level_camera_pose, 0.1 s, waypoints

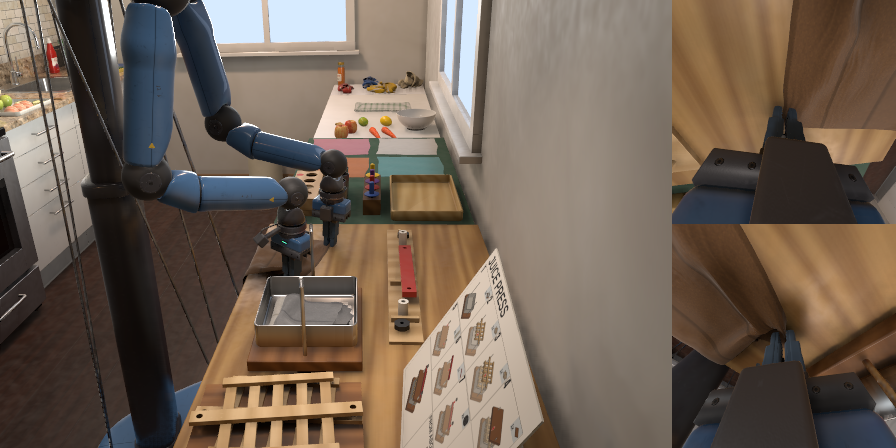R -124 693 1285, -5 100 5, 78 7 -62, 9. L -33 695 1499, -6 100 2, -93 -7 36, 8. Base. Camera 709, -1 40 92, 100 3 0
R469673571495600505578507438009 L492674625494600502407493536008 B500500500

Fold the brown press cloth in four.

R469674571495600504578507437005 L492674625493600502407493536008
